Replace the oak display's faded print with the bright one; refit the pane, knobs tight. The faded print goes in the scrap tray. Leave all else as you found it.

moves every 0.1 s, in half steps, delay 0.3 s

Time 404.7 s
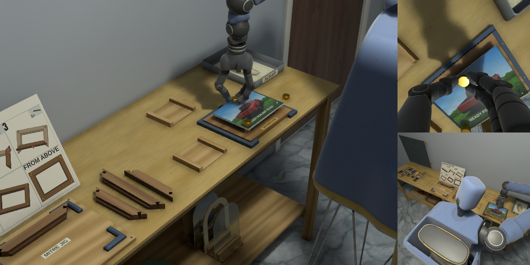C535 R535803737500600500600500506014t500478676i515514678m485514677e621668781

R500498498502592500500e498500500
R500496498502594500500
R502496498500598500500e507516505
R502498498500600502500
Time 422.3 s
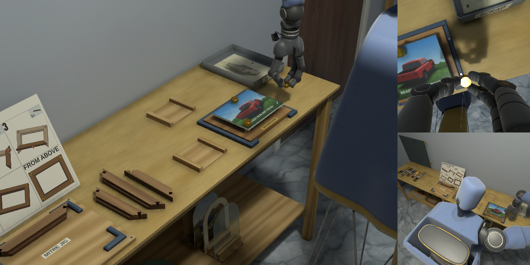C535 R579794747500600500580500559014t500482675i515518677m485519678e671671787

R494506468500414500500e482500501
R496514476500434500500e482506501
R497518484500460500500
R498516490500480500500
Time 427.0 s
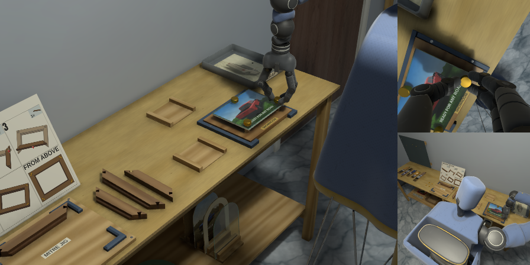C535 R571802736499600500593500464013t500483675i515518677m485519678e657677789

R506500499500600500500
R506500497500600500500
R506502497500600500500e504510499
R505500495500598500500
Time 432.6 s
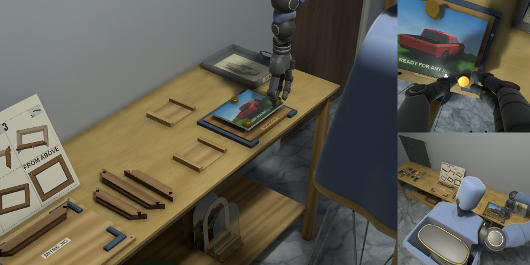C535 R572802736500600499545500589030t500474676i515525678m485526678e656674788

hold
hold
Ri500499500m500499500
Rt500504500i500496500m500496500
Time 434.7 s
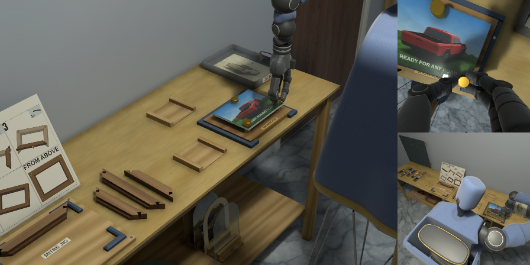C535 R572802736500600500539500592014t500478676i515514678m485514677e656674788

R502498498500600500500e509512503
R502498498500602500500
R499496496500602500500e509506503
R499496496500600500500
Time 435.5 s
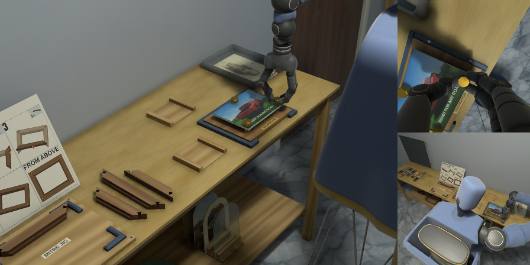C535 R572802736500600500593500463014t500478676i515513678m485514677e657677789

R500498498500600500500e511508504
R500498498500600502500
R500496498502600500500e507504503
R500498498500600500500
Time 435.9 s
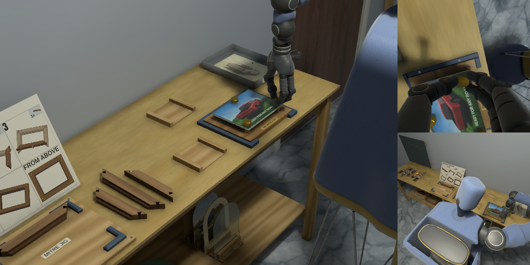C535 R572802736500600500544500410013t500478676i515513678m485514678e657679789

R500498498500600500500e506508501
R502496498500600500500
R502498498502600500500
R500498498502600500500e507508503
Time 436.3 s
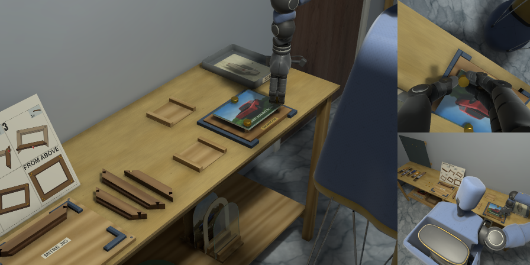C535 R572802736500600500474500404013t500478676i515513678m485514678e657680789

R500498498500600500500
R502496498500602500500e511506502
R502498498500600500500
R502498498502600500500e507506503
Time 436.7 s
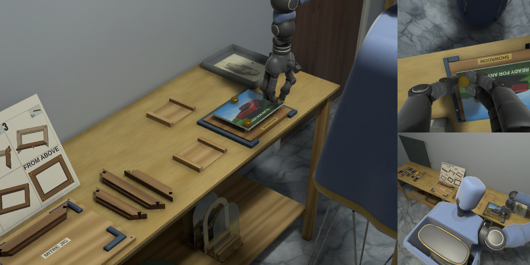C535 R572802736500600500422500438013t500478676i515513678m485514678e658681789

R502496498502600500500
R502498498500600500500e508508501
R502498498500592500500
R502496498500556500500
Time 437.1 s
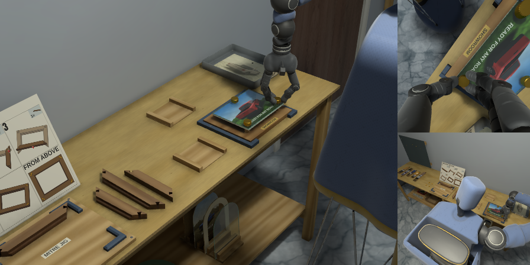C535 R572802736500600500401500515013t500478676i515513678m485514678e658682789

hold
hold
Rm500490496
R502498498502498500500t500506498i500494498m500495498
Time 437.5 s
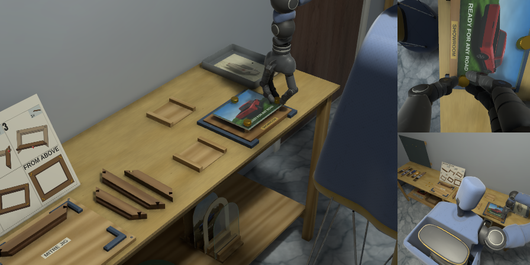C535 R572802736500600499422500563013t500478676i515513678m485514678e659683790

R502498498502496500500t500499500i500501500m500501500
R502498498500492500500t500498500i500502500m500502500
R502498498500484500500t500497500i500503500m500503500
R502498498500454500500t500496500i500503500m500503500e504496499
R500498498500422500500t500495500i500511500m500509500
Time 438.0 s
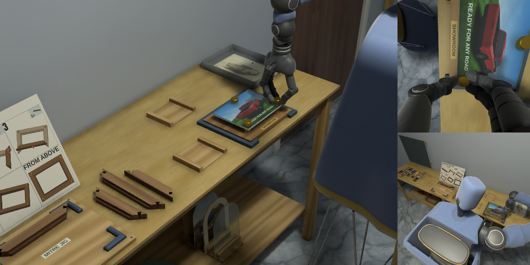C535 R572802736500600500421500562015t500477676i515514678m485515678e658683790

R499496496500404500500t500497500i500511499m500510500
R499496496500400500500t500501500i500508499m500507500e500496498
R500496498502400500500t500502500i500502500m500502500
R500496498502400500500
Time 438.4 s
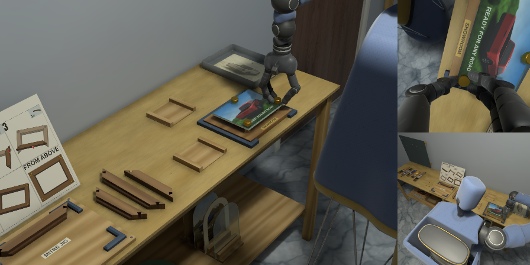C535 R572803736500600500406500534024t500473676i515519679m485519678e659683790

R501498496500400500500e502496498
R500498498500400500500i500499500
R500498498500400500500
R500498498500400500500e502498498
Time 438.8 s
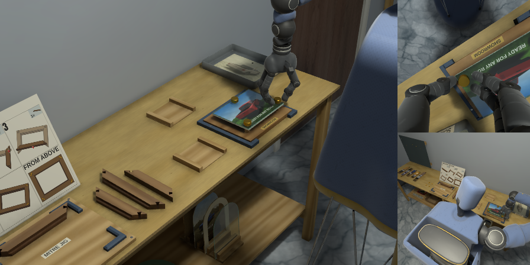C535 R572802736500600500407500463030t500473676i515527678m485526678e658682789

R500496498500400500500
R499496496502400500500
R501496496502400500500e502496500
R502498498500400500500
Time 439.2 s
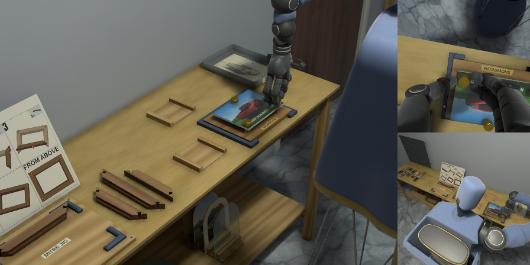C535 R572803736500600500456500410030t500473676i515526678m485525678e658680789

R500496498500400500500e506494499
R502498498500402500500
R500496498500402500500e502492498
R500498498500400500500
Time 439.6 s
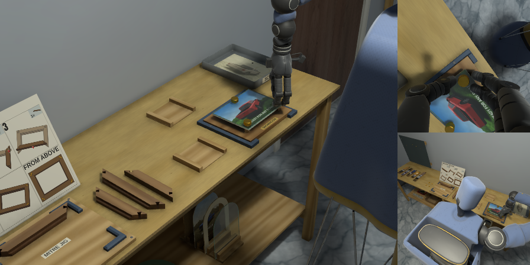C535 R572802736500600500527500404030t500473676i515526678m485525678e658679789

R500498498502400500500
R502498498502400500500e502498500
R502496498500400500500
R499496496500400500500
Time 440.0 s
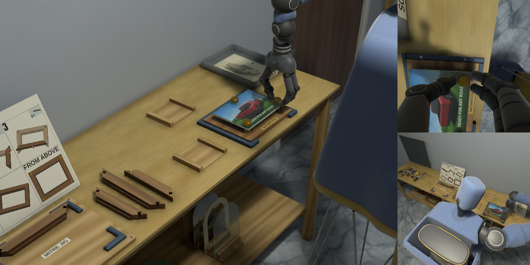C535 R572802736500600500584500445030t500473676i515526678m485525678e657677789

R499498496500400500500e500496498
R500498498500400500500
R500496498500400500500
R502498498500400500500e502496498
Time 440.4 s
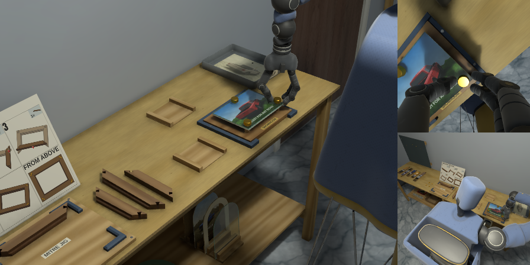C535 R572802736500600500599500515030t500473676i515526678m485525678e657677789

R502498498500400500500
R499496496500400500500
R499496496500400500500e500496498
R500496498500410500500
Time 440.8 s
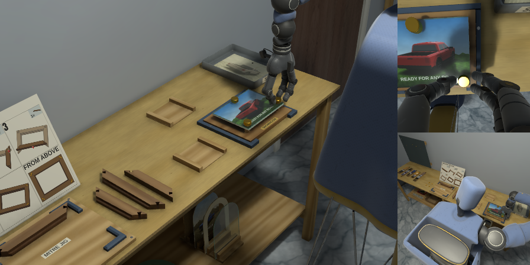C535 R572803736500600500564500577030t500473676i515526678m485525678e656675788

R500496498500446500500
R502498498500480500500
hold
hold
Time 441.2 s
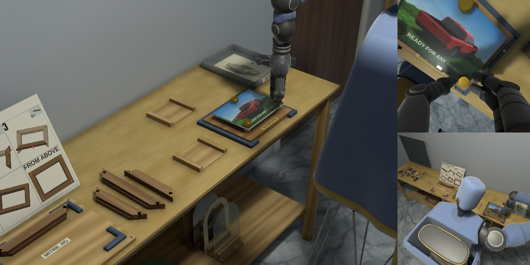C535 R572802736500600499506501600030t500473676i515526678m485525678e656673788

R499498496502502500500t500504500i500495500m500495500
hold
R500496498500502500500t500504500i500495500
R502496498500504500500t500504500i500495500m500495500
